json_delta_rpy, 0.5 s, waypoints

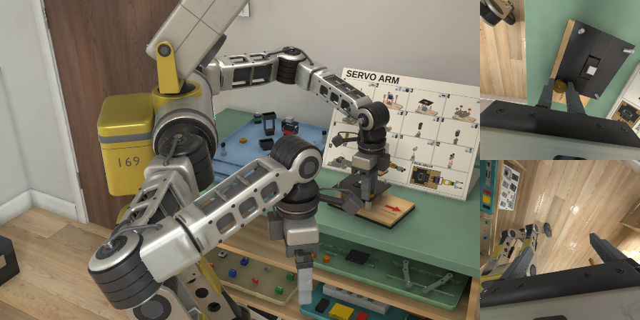R 219 -409 249, 0 0 -100, 0 -100 0, 110. L 487 100 72, -1 0 -100, 67 75 0, 23. Base. Camera 90 -1194 876, 5 88 -46, 99 -9 -6

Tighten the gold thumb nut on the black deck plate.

{"right": {"position": {"x": -0.4, "y": 0.2, "z": 0.0}, "rotation": {"roll": 0.0, "pitch": 0.1, "yaw": 0.0}}, "left": {"position": {"x": 0.2, "y": 0.3, "z": -1.6}, "rotation": {"roll": 0.0, "pitch": 0.0, "yaw": -0.6}, "grip": 0.35}}
